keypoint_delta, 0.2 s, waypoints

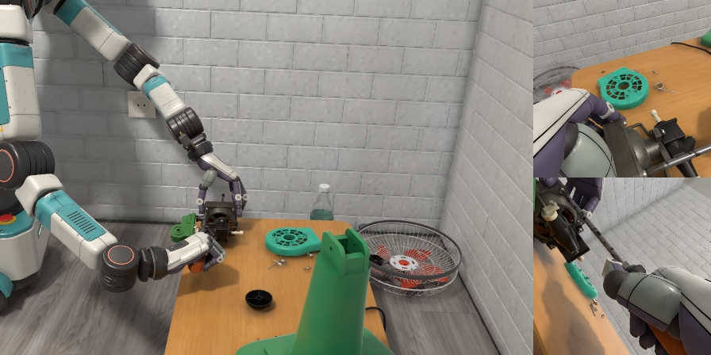R -62 652 976, 74 65 16, 51 -70 50, 0, tips 58 80 70, 19 32 73, 6 29 74, -8 27 68, -22 28 64. L -84 620 1171, -6 88 -47, -100 -8 -4, 72, tips 10 -4 123, 23 -92 122, 4 -92 123, -11 -90 119, -28 -85 106. Camera 951, 2 41 91, 100 -4 0

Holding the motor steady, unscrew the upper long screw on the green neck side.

R506494501473522503477526502t491505494i500500500m500501500r499499497l500500499 L496506499519502500489497500t504451487i498532499m500515499r498507500l500500500
